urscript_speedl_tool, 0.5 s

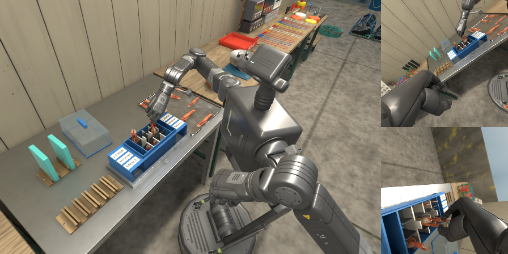R -122 696 783, -45 89 5, -11 0 -99, 4, tips 15 32 124, 16 59 125, 6 44 67, -10 42 59, -21 41 54. L 126 516 294, 0 100 0, 83 0 -56, 9, tips 15 -30 124, 16 -65 126, 6 -43 74, -10 -40 66, -21 -40 59. Base. Camera 1753, 5 68 73, 100 -7 0

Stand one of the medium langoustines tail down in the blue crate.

speedl(in_tool([-0.069, 0.001, -0.148, 0.00, -0.02, 0.00]), a=5) # right
rq_move(255) # right
set_thumb([0.000, 0.000, 0.000]) # right
set_index([0.000, 0.000, 0.000]) # right
set_middle([0.000, 0.000, 0.000]) # right
set_ring([0.000, 0.000, 0.000]) # right
set_little([0.000, 0.000, 0.000]) # right
speedl(in_tool([0.001, 0.000, 0.000, 0.00, 0.00, 0.00]), a=5) # left
rq_move(230) # left
set_thumb([0.000, 0.000, 0.000]) # left
set_index([0.000, 0.000, 0.000]) # left
set_middle([0.000, 0.000, 0.000]) # left
set_ring([0.000, 0.000, 0.000]) # left
set_little([0.000, 0.000, 0.000]) # left
set_base([0.000, 0.000, 0.000])
